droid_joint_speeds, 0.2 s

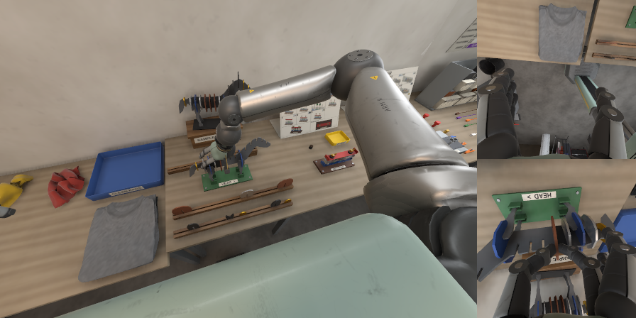R joints 96 26 -109 110 -63 -19 81, 545 -59 199, 34 12 -93, -2 99 12, 0, tips 0 -8 144, 23 78 145, 0 8 146, -23 77 145. L joints 14 135 -4 125 -72 42 -146, 340 446 460, 0 0 -100, 0 -100 0, 126, tips 0 76 145, 23 -74 147, 0 -74 147, -23 -74 147. Torso joints 886. Base. Head -16 53. Camera 125 -19 754, 57 -17 -80, -28 -96 0

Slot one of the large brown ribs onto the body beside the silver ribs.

[-0.02, 0.00, -0.01, 0.00, 0.01, -0.02, -0.01, 1.00, 0.000, -0.003, 0.005, 0.000, 0.000, 0.000, 0.000, -0.006, -0.005, 0.000, 0.000, 0.000, 0.00, 0.00, 0.00, 0.00, 0.00, 0.00, 0.00, 0.00, 0.000, 0.000, 0.000, 0.000, 0.000, 0.000, 0.000, 0.000, 0.000, 0.000, 0.000, 0.000, 0.000, 0.000, 0.000, 0.00, 0.00, 0.00]
